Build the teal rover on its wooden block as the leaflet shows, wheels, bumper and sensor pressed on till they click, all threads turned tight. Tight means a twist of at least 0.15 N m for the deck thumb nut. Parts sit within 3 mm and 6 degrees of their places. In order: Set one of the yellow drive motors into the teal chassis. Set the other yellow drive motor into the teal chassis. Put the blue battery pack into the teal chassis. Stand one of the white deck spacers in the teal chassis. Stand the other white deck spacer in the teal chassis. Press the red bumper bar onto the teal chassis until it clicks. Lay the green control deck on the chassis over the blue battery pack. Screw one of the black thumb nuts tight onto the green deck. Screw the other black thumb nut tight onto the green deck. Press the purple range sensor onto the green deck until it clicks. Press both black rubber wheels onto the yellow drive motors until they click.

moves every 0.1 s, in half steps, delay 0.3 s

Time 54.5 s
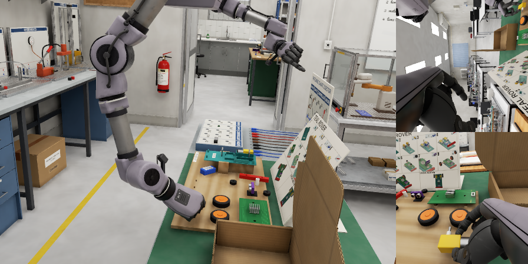C518 R501632475513577562596507472009t514530624i522563625m505545563r488542556l472539551e446523468 L602539594569550448543530585023t515480624i523427626m505457574r489460566l473463559e518478665

R508478481490526473500
R510480480488528474500
R510482480488530477500
R511482482486532478500
R511482482487532480500
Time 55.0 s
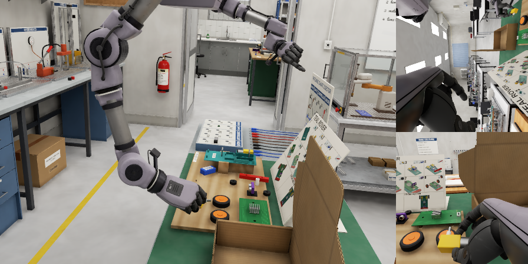C518 R504623468544576548586481452009t514530624i522563625m505545563r488542556l472539551e441519474 L602539594569550448543530585023t515480624i523427626m505457574r489460566l473463559e518478665

R513482480490532483500t504514496i499486495m500501499r500501500l500501500
R514482479491534484500
R516482478493536488500
R518480477493538490500
R518480477496538495500
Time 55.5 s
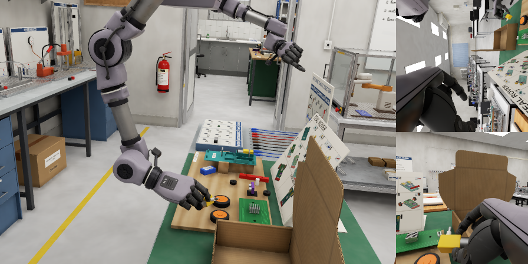C518 R508618462567570525564462433009t515530624i522563625m505545563r488543556l472540551e442520481 L602539594569550448543530585023t515480624i523427626m505457574r489460566l473463559e518478665

R519480476500538497500
R520480473503538500500
R522480469506538505500
R520480467512536509500
R521480464516532511500
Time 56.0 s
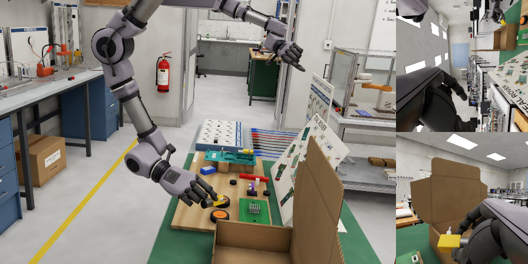C518 R513613454574567498536458417009t515530624i522563625m505546562r488543556l472540551e441518488 L602539594569550448543530585023t515480624i523427626m505457574r489460566l473463559e518478665

R521480464520528513500
R524480465525524514500
R523484468529518516500
R523486468532512516500
R520490470532506516500
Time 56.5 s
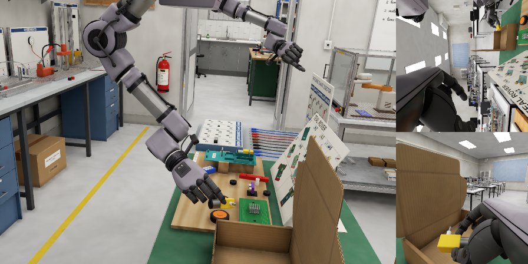C518 R518608445565575489514474404009t515530624i522563625m505546562r488543556l472540551e435514482 L602539594569550448543530585023t515480624i523427626m505457574r489460566l473463559e518478665

R515494474527502512500
R508498481519500508500
R503500490509500506500
R500502497
hold
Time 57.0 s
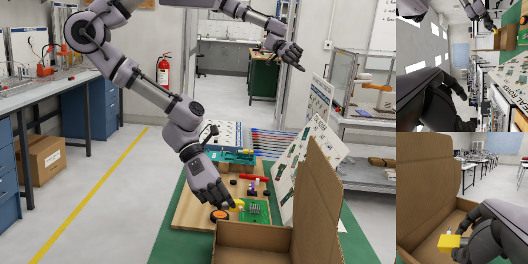C518 R523606439557582503510497400009t515530624i522563625m505546562r488543556l472540551e434511459 L602539594569550448543530585023t515480624i523427626m505457574r489460566l473463559e518478665

hold
B499501502
B497506507
B494515515
B490524525
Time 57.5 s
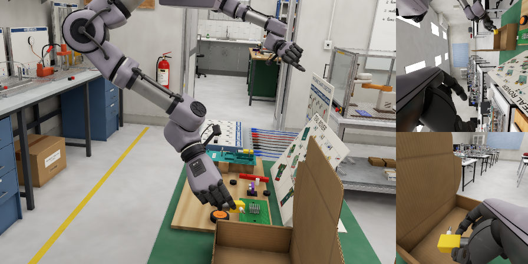C518 R523606438555583506510500400009t515530624i522563625m505546562r488543556l472540551e434510454 L602539594569550448543530585023t515480624i523427626m505457574r489460566l473463559e518478666

B486532535
B482539542
B479546550
B476551555
B473557562
